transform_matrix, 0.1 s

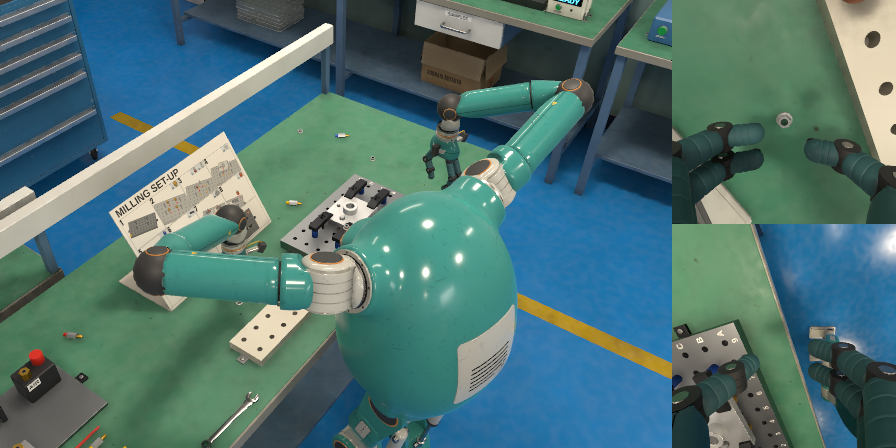R 281 -399 159, 1 1 -100, -100 0 -1, 42, tips 0 -30 146, 12 28 146, -12 29 147. L 386 223 53, 2 0 -100, -97 26 -1, 30, tips 0 24 130, 12 -23 130, -12 -23 130. Base. Camera -661 811 1311, 56 -49 -66, -65 -76 1
right matrix: -0.002 -1.000 0.012 0.281 -1.000 0.002 0.010 -0.399 -0.010 -0.012 -1.000 0.159; gripper: 0.042; thumb: 0.000 -0.030 0.146; index: 0.012 0.028 0.146; middle: -0.012 0.029 0.147
left matrix: -0.262 -0.965 0.015 0.386 -0.965 0.262 0.001 0.223 -0.005 -0.014 -1.000 0.053; gripper: 0.030; thumb: 0.000 0.024 0.130; index: 0.012 -0.023 0.130; middle: -0.012 -0.023 0.130
base: 0.000 0.000 0.000

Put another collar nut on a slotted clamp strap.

right gripper: 0.041; index: 0.012 0.029 0.146
left matrix: -0.107 -0.994 0.015 0.387 -0.994 0.107 0.004 0.223 -0.005 -0.014 -1.000 0.052
